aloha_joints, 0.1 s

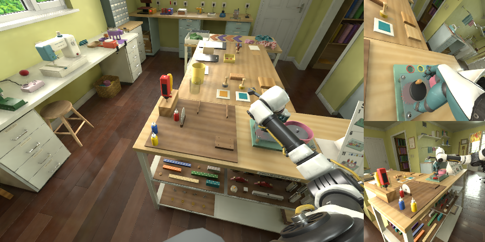R joints 9 56 94 18 -94 75, 402 -620 102, -2 -2 -100, 22 -98 2, 73, tips 15 3 125, 23 91 126, 6 91 125, -10 40 66, -22 39 60. Torso joints 390. Base. Head -23 42. Camera 75 -39 617, 67 -28 -69, -39 -92 0
[0.163, 0.972, 1.639, 0.317, -1.640, 1.313, 0.76, 0.015, 0.003, 0.125, 0.023, 0.091, 0.126, 0.006, 0.091, 0.125, -0.010, 0.040, 0.066, -0.022, 0.039, 0.060, 0.390, 0.000, 0.000, 0.000, -0.399, 0.740]

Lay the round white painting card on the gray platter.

[0.177, 1.009, 1.662, 0.356, -1.674, 1.314, 0.76, 0.015, 0.003, 0.125, 0.023, 0.091, 0.126, 0.006, 0.091, 0.125, -0.010, 0.040, 0.066, -0.021, 0.039, 0.059, 0.391, 0.000, 0.000, 0.000, -0.399, 0.739]
